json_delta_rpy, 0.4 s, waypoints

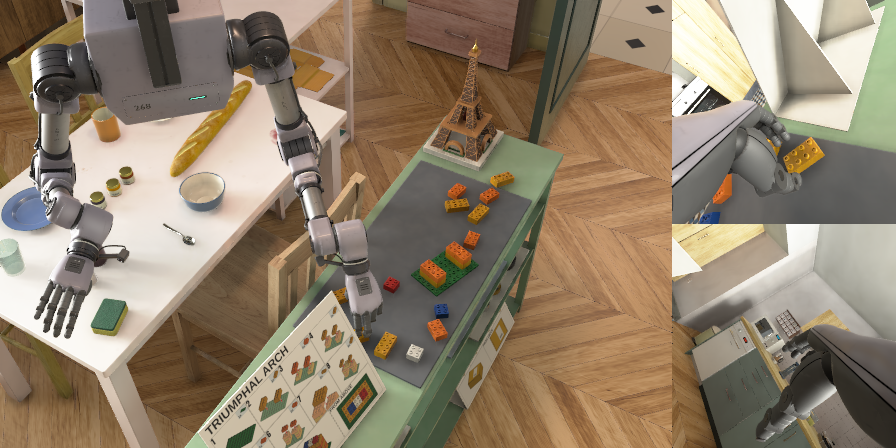R 454 -291 1104, 54 -45 -71, 79 -1 61, 96, tips 15 -12 123, 26 105 124, 5 106 125, -16 106 122, -40 102 103. L 428 329 855, 0 -1 -100, -100 -3 0, 48, tips 15 -15 124, 23 -79 126, 5 -79 125, -11 -40 66, -27 -38 59. Base. Camera 1492 52 2356, -67 15 -72, 24 97 -3

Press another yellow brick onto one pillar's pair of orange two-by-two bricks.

{"right": {"position": {"x": 0.2, "y": 0.3, "z": -0.4}, "rotation": {"roll": 0.2, "pitch": 0.1, "yaw": 0.0}}, "left": {"position": {"x": 7.6, "y": -12.4, "z": -17.6}, "rotation": {"roll": 0.4, "pitch": 0.2, "yaw": 3.5}, "grip": 0.51, "thumb": {"thumb_x": 0.1, "thumb_y": 0.5, "thumb_z": -0.6}, "index": {"index_x": 0.1, "index_y": 0.4, "index_z": -1.0}, "middle": {"middle_x": 0.0, "middle_y": 0.8, "middle_z": -0.5}, "ring": {"ring_x": -0.2, "ring_y": -0.1, "ring_z": -0.3}, "little": {"little_x": -0.5, "little_y": -0.7, "little_z": -0.6}}, "base": {"forward": 0.1, "left": -0.5, "turn_left": 0.0}}
